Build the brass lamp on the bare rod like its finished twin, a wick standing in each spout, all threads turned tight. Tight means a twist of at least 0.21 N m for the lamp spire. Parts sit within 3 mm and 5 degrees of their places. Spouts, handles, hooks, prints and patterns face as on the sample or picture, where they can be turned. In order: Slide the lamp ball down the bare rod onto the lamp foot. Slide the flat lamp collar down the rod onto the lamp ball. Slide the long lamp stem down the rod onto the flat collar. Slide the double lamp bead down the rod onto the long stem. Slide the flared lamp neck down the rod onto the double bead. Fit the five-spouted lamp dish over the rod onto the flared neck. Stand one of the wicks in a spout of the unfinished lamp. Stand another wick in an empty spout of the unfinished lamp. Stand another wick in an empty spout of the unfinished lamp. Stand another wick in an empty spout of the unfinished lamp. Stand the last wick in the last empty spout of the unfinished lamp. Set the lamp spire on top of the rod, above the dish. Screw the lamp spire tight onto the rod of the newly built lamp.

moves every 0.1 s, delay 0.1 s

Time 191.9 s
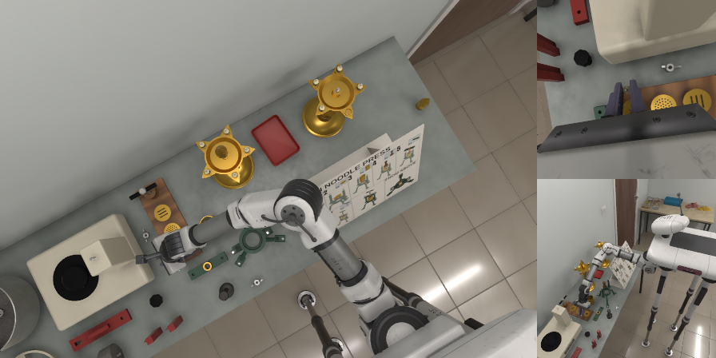C585 R425794216457587477452500588012e524699252

R527455523501507498500e544490522
R528454523500507498500e544495521
R529456524500508498500e546499520
R530457524500509499500e546504519
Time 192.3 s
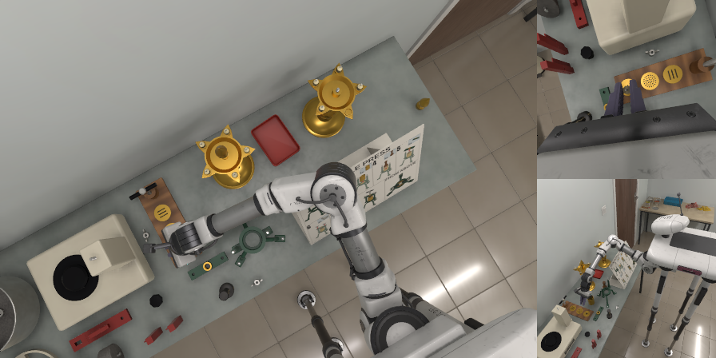C585 R437775225457588482462500593012e543695261

R533461526500511499500e547509518
R537465528500513499500e550511516
R540472529500515500500e551503510
R543478530499517500500e552502506
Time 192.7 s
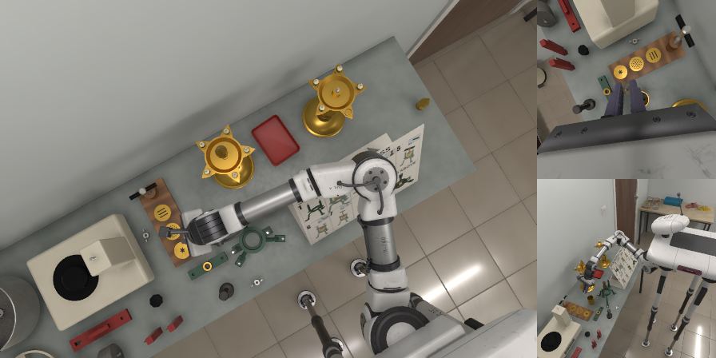C585 R452761236455589491480500598012e564698266

R544482530499519501500e554497501
R545486530499519501500e554496497
R546487530500519501500e553503496
R546487531500520501500e552504493
